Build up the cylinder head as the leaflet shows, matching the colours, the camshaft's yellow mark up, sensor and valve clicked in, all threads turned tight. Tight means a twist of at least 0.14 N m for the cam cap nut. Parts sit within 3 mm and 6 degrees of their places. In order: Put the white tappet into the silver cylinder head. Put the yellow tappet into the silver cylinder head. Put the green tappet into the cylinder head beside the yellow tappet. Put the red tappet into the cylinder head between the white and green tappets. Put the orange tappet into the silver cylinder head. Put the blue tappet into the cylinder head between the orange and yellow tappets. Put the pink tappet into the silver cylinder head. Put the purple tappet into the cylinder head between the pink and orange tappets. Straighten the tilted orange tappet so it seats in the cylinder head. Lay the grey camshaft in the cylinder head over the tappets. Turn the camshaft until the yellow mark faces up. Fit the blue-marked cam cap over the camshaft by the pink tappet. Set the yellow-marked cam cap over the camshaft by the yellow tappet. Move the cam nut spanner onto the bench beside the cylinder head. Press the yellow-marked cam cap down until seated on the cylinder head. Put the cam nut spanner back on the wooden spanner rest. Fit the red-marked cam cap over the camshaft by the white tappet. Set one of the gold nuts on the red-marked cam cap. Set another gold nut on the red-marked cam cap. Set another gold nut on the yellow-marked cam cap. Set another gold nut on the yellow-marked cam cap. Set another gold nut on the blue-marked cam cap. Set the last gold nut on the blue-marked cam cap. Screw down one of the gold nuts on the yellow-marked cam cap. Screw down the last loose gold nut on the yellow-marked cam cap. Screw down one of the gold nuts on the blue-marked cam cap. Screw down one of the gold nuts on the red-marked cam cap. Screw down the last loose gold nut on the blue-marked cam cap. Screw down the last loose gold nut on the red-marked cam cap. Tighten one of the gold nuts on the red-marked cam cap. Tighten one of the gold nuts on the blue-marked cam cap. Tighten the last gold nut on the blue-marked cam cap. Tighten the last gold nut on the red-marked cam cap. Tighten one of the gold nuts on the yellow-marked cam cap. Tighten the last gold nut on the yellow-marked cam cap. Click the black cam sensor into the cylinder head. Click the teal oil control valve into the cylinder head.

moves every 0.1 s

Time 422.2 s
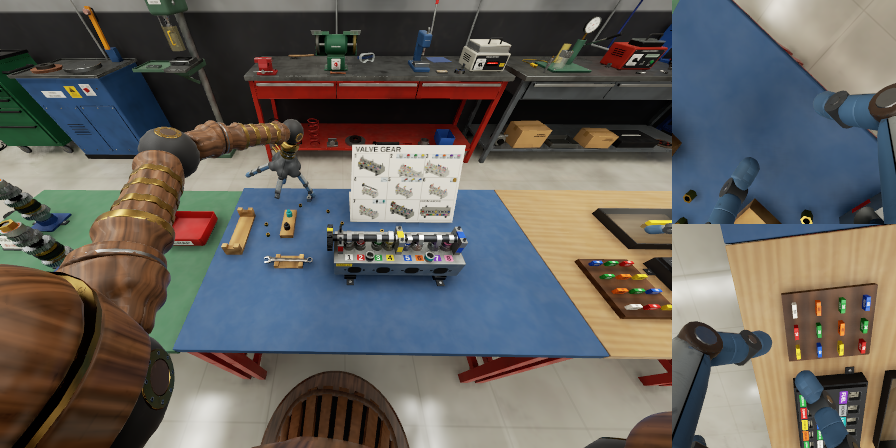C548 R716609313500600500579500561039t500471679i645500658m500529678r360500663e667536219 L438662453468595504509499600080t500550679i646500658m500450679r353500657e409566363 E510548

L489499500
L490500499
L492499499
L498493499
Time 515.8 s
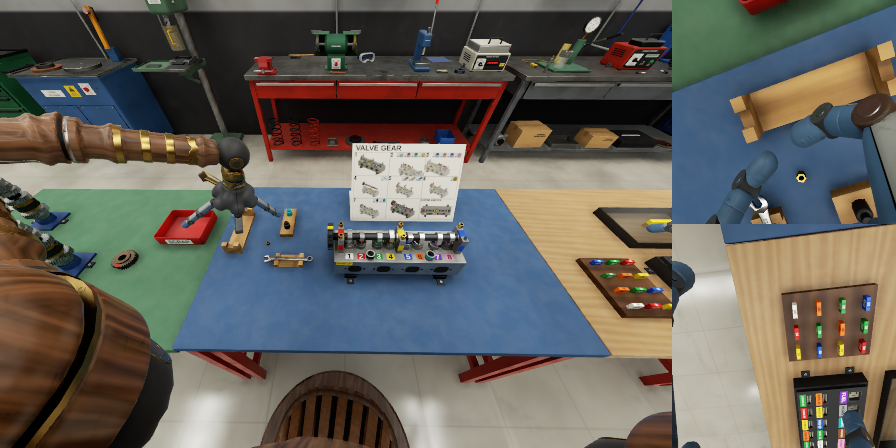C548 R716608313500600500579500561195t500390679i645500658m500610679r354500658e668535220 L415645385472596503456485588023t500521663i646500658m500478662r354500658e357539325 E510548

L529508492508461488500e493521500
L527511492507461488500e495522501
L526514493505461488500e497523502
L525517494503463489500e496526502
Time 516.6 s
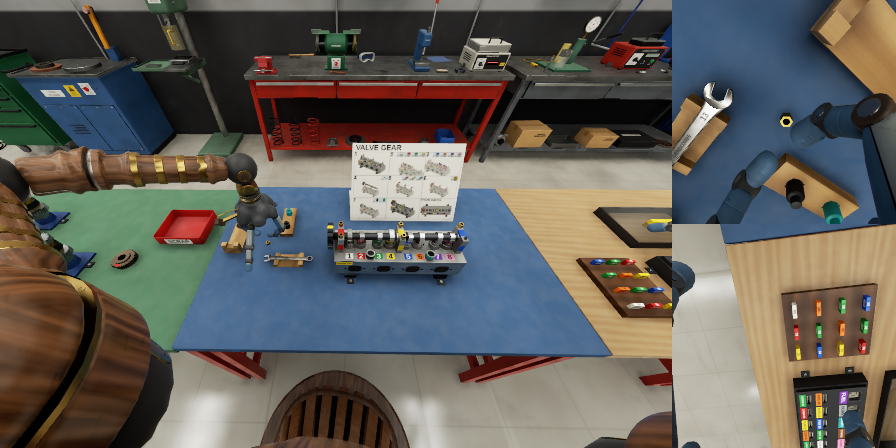C548 R716608313500600500579500561195t500390679i645500658m500610679r354500658e667535220 L436659381499600500400499508023t500521663i646500658m500478662r354500658e354557325 E510548

L500509499
hold
L499499499500500500500
hold
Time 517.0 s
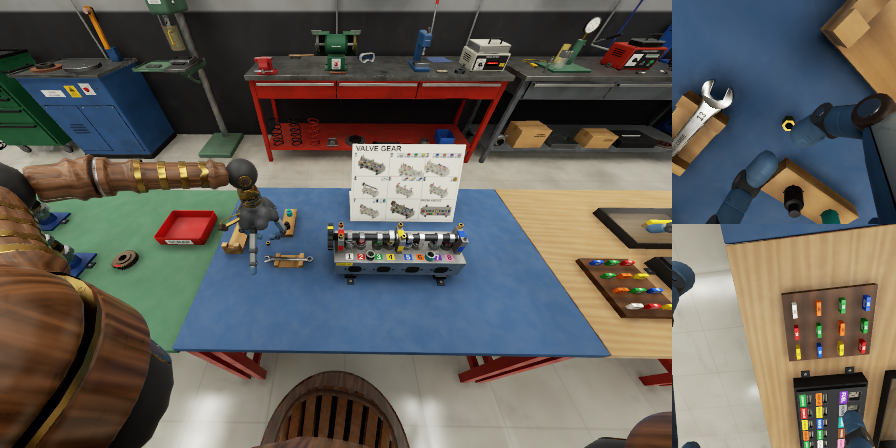C548 R716608313500600500579500561195t500390679i645500658m500610679r354500658e668536220 L437661381500600500400500505023t500521663i646500658m500478662r354500658e354560325 E510548

L498500499
L498505500500502500500
L498511501500503500500
L498517502500503500500
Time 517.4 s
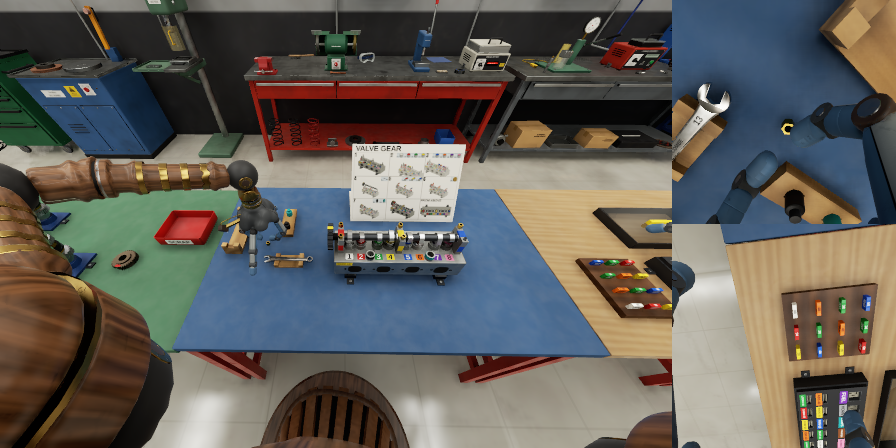C548 R716608313500600500579500561195t500390679i645500658m500610679r354500658e668535220 L436664381500600500400500507023t500521663i646500658m500478662r354500658e354561326 E510548

L497521501500503500500
L498519500
L499513500501501500500e502506503
L500507499
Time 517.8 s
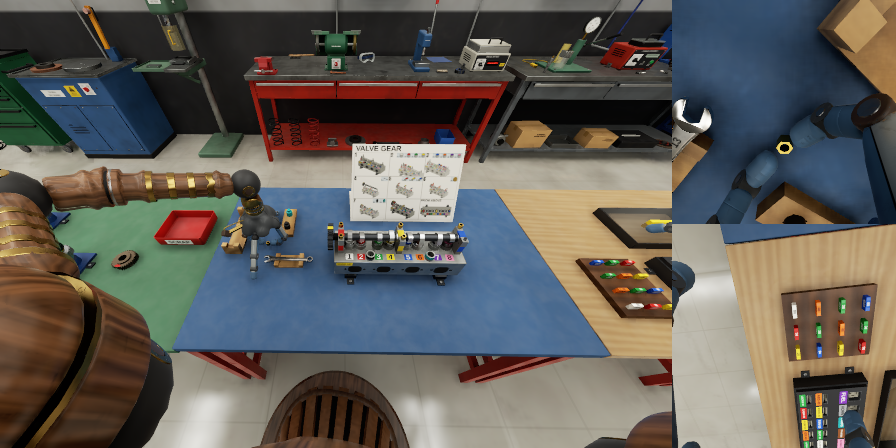C548 R716608313500600500579500561195t500390679i645500658m500610679r354500658e668535220 L436672382500600500401500510023t500521663i646500658m500478662r354500658e355566327 E510548

L499502499
hold
hold
L499500499t500495500m500505500
L499501499
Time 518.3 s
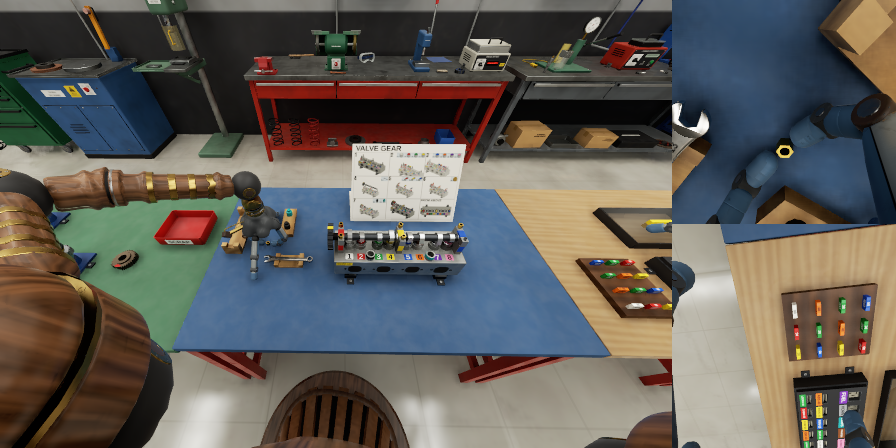C548 R716608313500600500579500561195t500390679i645500658m500610679r354500658e668535220 L436672382500600500401500510021t500520663i646500658m500479663r354500658e355566327 E510548

Lt500495500
Lt500495500m500505500
Lt500495500
Lt500500501m500501500
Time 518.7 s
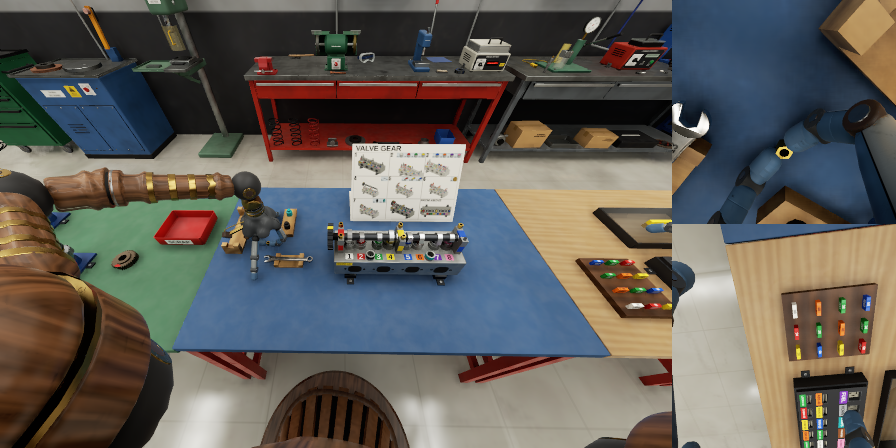C548 R716608313500600500579500561195t500390679i645500658m500610679r354500658e668535220 L436672382500600500401500510010t500514663i646500658m500484663r354500658e354566327 E510548

Lt500499499i499500501m500502498
Lt500498497i494500505m500506496r504500503
Lt500496496i493500506m500508494r508500507
L499499500i492500506m500507495r508500506
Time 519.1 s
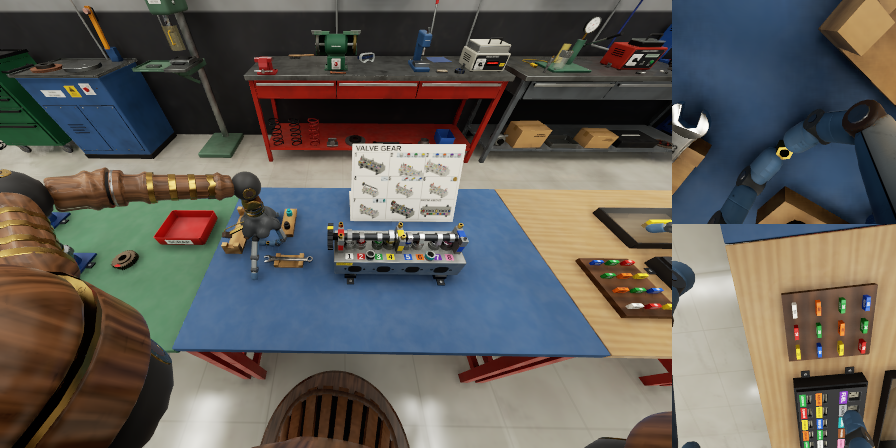C548 R716608313500600500579500561195t500390679i645500658m500610679r354500658e668535220 L436673382500600500401500510009t500514662i642500661m500485662r358500661e355566327 E510548

L499493500i492500506r508500506
L500485499t500496498i492500506r508500506
L505476499i492500505r508500505
L511469500i492500505r508500505e507482507
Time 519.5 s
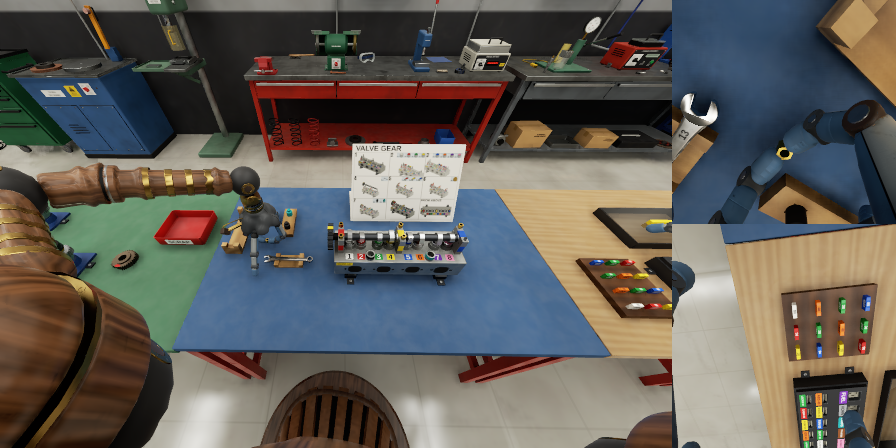C548 R716608313500600500579500561195t500390679i645500658m500610679r354500658e668535220 L437667382500600500401500510008t500514662i632500668m500485661r367500668e354563326 E510548

L523463502t500496497i492500505r508500505e513479514
L534461501i492500505r508500505e519479520
L543462500499499500500i491500505r509500505e525483526
L549465499e530484529
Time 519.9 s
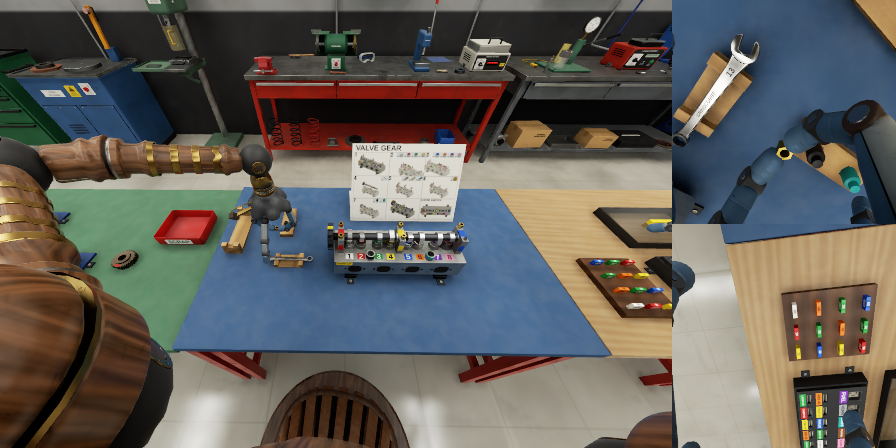C548 R716608313500600500579500561195t500390679i645500658m500610679r354500658e668535220 L451650382500600500400500510008t500513662i622500674m500485661r378500674e362554334 E510548

L553468497500499500500e534484530
L554470495i496500502r503500501e538487530
L556473493500499499500e540489529
L556475491i497500501r503500501e543490528
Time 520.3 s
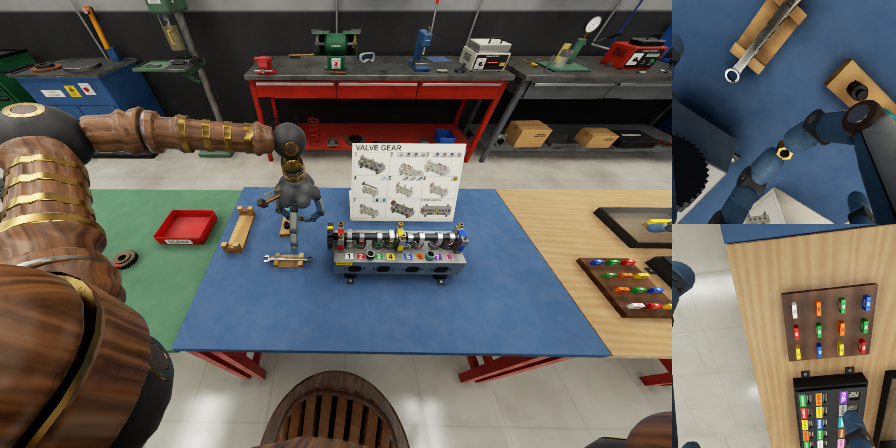C548 R716608313500600500579500561195t500390679i645500658m500610679r354500658e667535220 L475637380499600500400499508008t500513662i617500677m500485661r383500676e378547347 E510548

L556477490500499499500e547491527
L557480490e549492525
L558481489500499500500e553492524
L558482488e554493521
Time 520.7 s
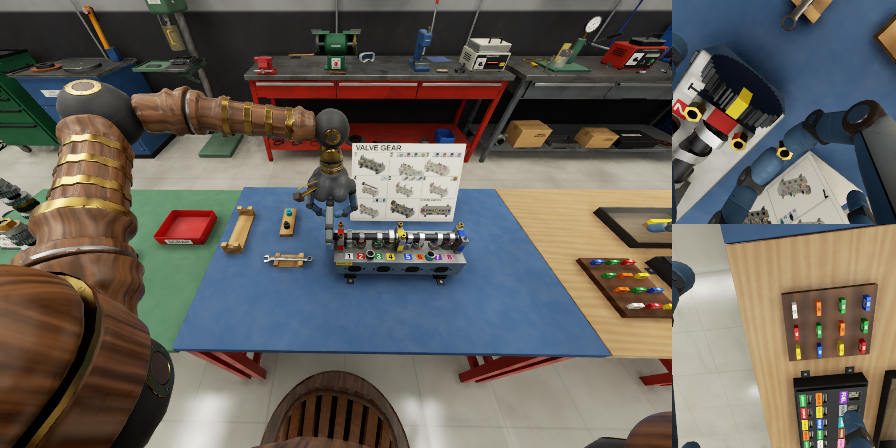C548 R716608313500600500579500561195t500390679i645500658m500610679r354500658e667535220 L500628376499600500400499506008t500513662i615500677m500485661r384500677e399542357 E510548

L558484486500499499500e554495518
L558486486e555496515
L559487486500499499500e557496512
L559489486500499499500e559498509
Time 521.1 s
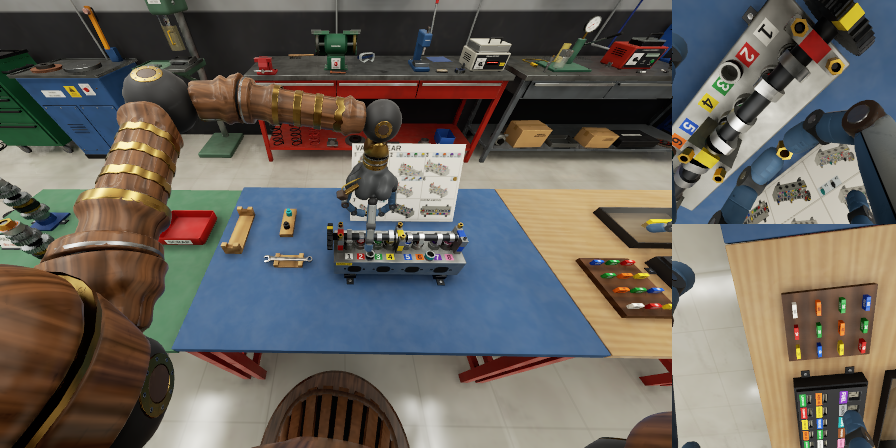C548 R716608313500600500579500561195t500390679i645500658m500610679r354500658e667535220 L527621370499600500400499505008t500513662i615500677m500485661r384500677e423539364 E510548

L559491485500499499500e559499506
L559492485501499499500e560501503
L559494485501499499500e561503500
L559496485e561505497
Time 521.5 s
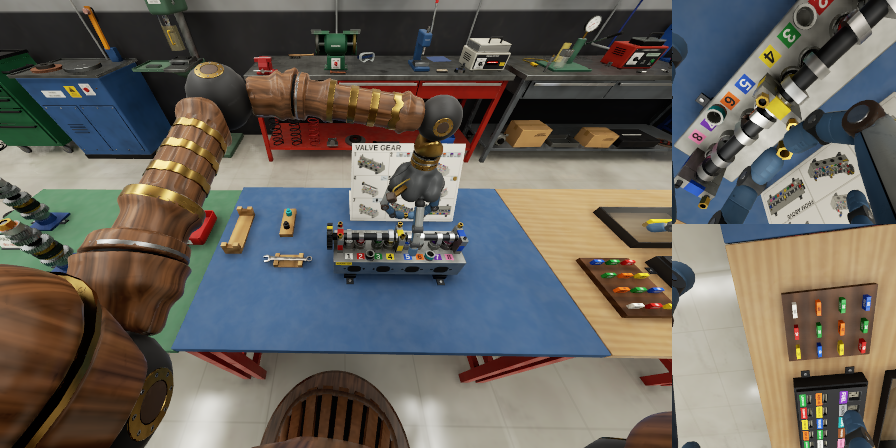C548 R715608313500600500579500561195t500390679i645500658m500610679r354500658e667535220 L553618364499600500400499503008t500513662i615500677m500485661r384500677e449539365 E510548

L559498485500499499500e562506493
L559501486e561510490
L557504488e559512487
L553506489m501506497e555513485
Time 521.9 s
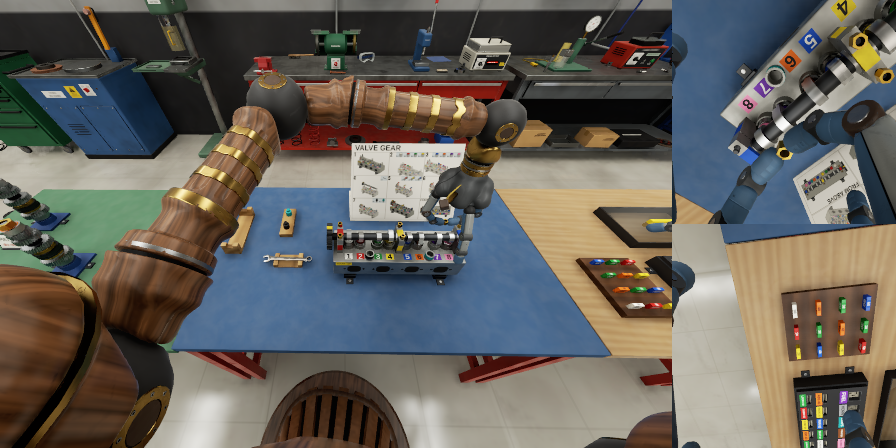C548 R715608313500600500579500561195t500390679i645500658m500610679r354500658e666535220 L579619358499600499400499502008t500513662i615500677m500485661r384500677e475542361 E510548

L543509492e547512485
L532512495
L518513498
L506513500
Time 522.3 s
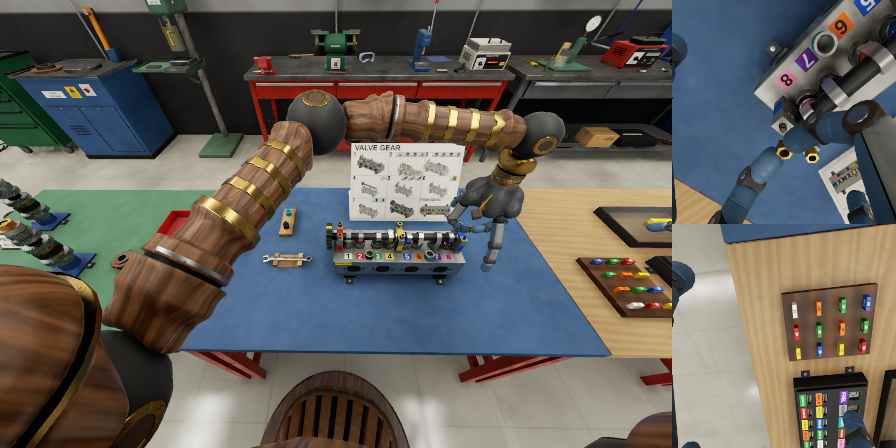C548 R715608313500600500579500561195t500390679i645500658m500610679r354500658e666535220 L594624355499600499400499502008t500513662i615500677m500485662r384500677e490547355 E510548

L499508500
L498502500501500499500
hold
hold
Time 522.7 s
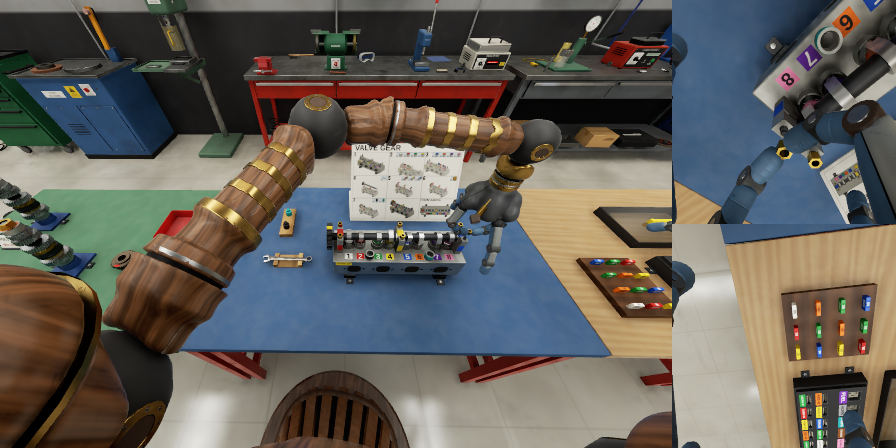C548 R715608313500600500579500561195t500390679i645500658m500610679r354500658e666535220 L595626356500600500400500502008t500513662i615500677m500485662r384500677e490548356 E510548

L498501499
L498504498
L498506498
L498505498
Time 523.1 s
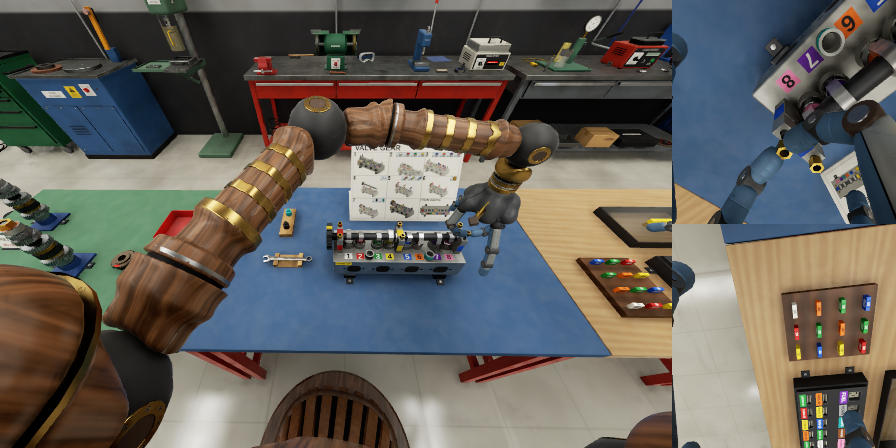C548 R715608313500600500579500561195t500390679i645500658m500610679r354500658e666535220 L595628355500600500400500502008t500513662i615500677m500485662r384500677e490549356 E510548

L498505499
L498506499
L499506499
L499505499
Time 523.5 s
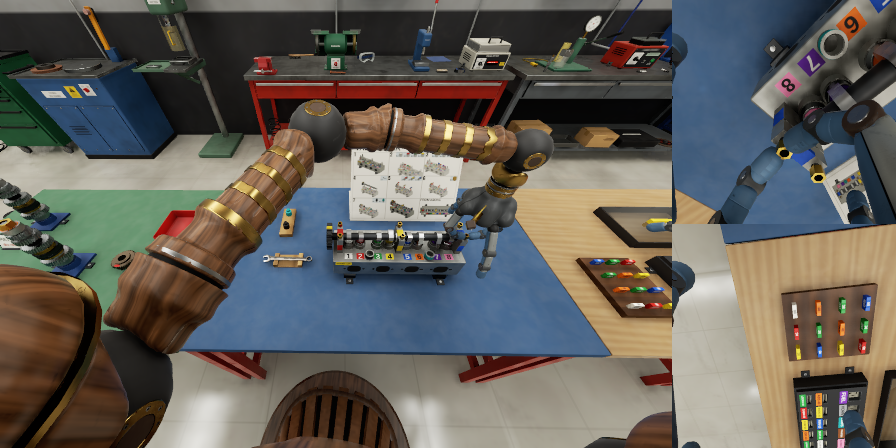C548 R715608313500600500579500561195t500390679i645500658m500610679r354500658e666535220 L595631355500600500400500502008t500513662i615500677m500485662r384500677e490551356 E510548

hold
hold
Lt500497498m501505497
L499499499t500499499m500502499
L499497499t500501500m500499500
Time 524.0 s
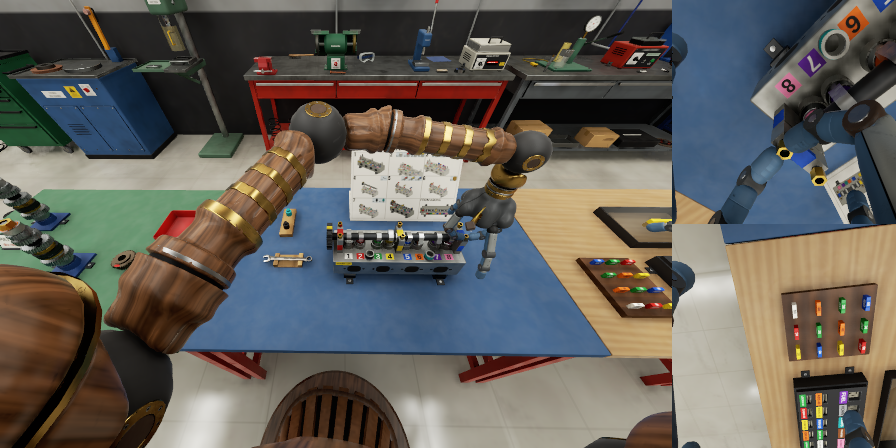C548 R715608313500600500579500561195t500390679i645500658m500610679r354500658e666535220 L595631355500600500400500502009t500514662i615500677m500485662r384500677e490551356 E510548

L499496499t500501500e503498498
L498493499t500502500m500498500e505494497
L498490499t500502499m500498499e505494497
L499487499t500504500i502500499m500496500r498500499e503498498
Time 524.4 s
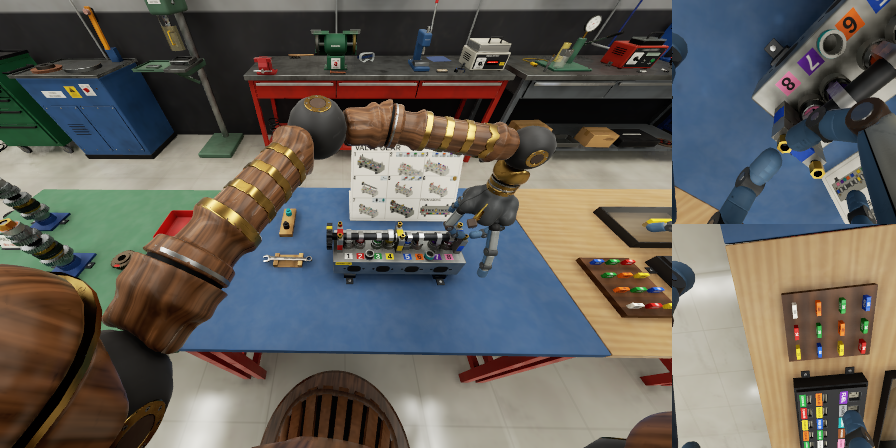C548 R715608313500600500579500561195t500390679i645500658m500610679r354500658e666535220 L595628355500600500400500502014t500517662i615500677m500483662r384500677e490549356 E510548

L499485499t500504500i515500492r485500492e504498498
L498490499t500503501i520500489m500497501r480500489e504499498
Li520500488r480500488e504500498
Li515500489r484500489
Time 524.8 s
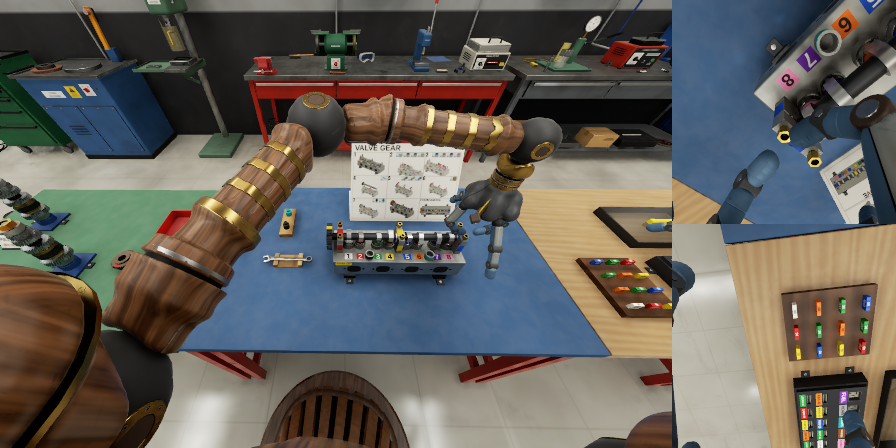C548 R715608313500600500579500561195t500390679i645500658m500610679r354500658e666535220 L595625355500600500400500502021t500520663i636500666m500480662r363500665e490547356 E510548

Li511500491r490500492
Lt500501501m500499501r494500495
L499499499t500511508m500489508r496500497
Lt500539519i502500498m500464518
